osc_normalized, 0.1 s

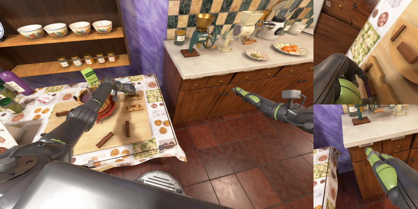R 460 -241 285, 7 67 -74, 99 -10 1, 28, tips 55 104 74, 26 141 100, 5 154 102, -18 145 97, -40 123 85. L 637 339 43, 32 13 -94, -42 91 -1, 18, tips 15 -24 125, 15 -70 125, 6 -44 73, -10 -41 65, -21 -39 59. Base. Camera 97 16 674, 61 14 -78, 22 -98 0

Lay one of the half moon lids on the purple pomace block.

[0.000, 0.000, 0.000, 0.000, 0.000, 0.000, 0.41, 0.000, 0.000, 0.000, 0.000, 0.000, 0.000, 0.000, 0.000, 0.000, 0.000, 0.000, 0.000, 0.000, 0.000, 0.000, 0.000, -0.002, 0.003, 0.000, 0.000, 0.000, 0.95, 0.003, -0.009, -0.005, 0.003, 0.010, -0.005, 0.000, 0.000, -0.010, 0.000, 0.000, -0.009, 0.003, -0.003, -0.008, 0.000, 0.000, 0.000]
